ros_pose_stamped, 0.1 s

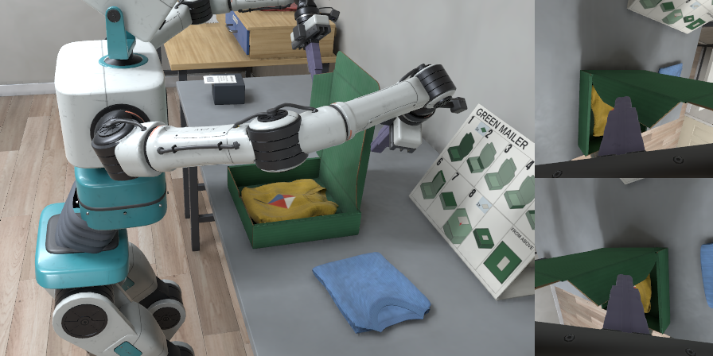R 577 -209 268, 0 64 -77, -26 -74 -62, 0. L 576 174 268, 0 -64 -77, 26 -75 61, 0. Base. Camera 40 -1216 824, 24 83 -50, 96 -26 3
right_pose: {position: {x: 0.5768, y: -0.2089, z: 0.2678}, orientation: {x: -0.933, y: 0.121, z: 0.046, w: 0.337}}
right_gripper: {position: 0.0000}
left_pose: {position: {x: 0.5761, y: 0.1741, z: 0.2678}, orientation: {x: 0.933, y: 0.122, z: -0.043, w: 0.335}}
left_gripper: {position: 0.0000}
base: {forward: 0.0000, left: 0.0000, turn_left: 0.000}

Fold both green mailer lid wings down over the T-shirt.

right_pose: {position: {x: 0.5780, y: -0.2024, z: 0.2679}, orientation: {x: -0.933, y: 0.121, z: 0.045, w: 0.337}}
right_gripper: {position: 0.0001}
left_pose: {position: {x: 0.5770, y: 0.1678, z: 0.2678}, orientation: {x: 0.933, y: 0.121, z: -0.042, w: 0.335}}
left_gripper: {position: 0.0004}
